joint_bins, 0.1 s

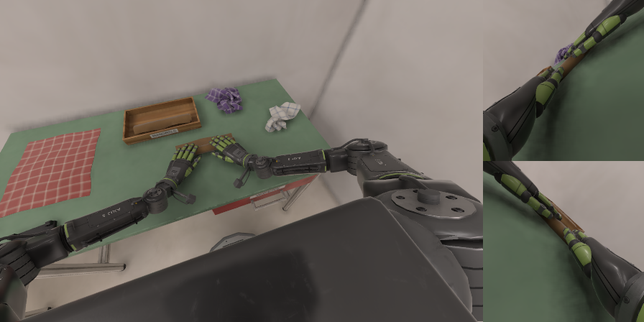R joints 44 43 -89 102 -29 -34 92, 483 -76 819, 42 24 -88, 76 44 48, 30, tips 55 104 74, 27 145 95, 5 153 103, -18 145 98, -40 123 85. L joints 45 44 -91 103 -30 -36 94, 478 80 818, 42 -23 -88, -76 44 -48, 30, tips 55 -104 75, 27 -146 94, 5 -152 103, -17 -144 97, -40 -123 85. Torso joints 478. Base. Head -18 58. Camera 87 -21 1432, 50 -16 -85, -31 -95 0

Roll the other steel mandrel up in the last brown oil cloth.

129 127 128 126 129 130 128 73 128 128 128 128 128 128 128 128 128 128 128 128 128 128 128 129 127 129 125 129 130 128 71 128 128 128 128 129 129 128 128 128 128 128 128 128 128 128 128 128 128 128 128 128
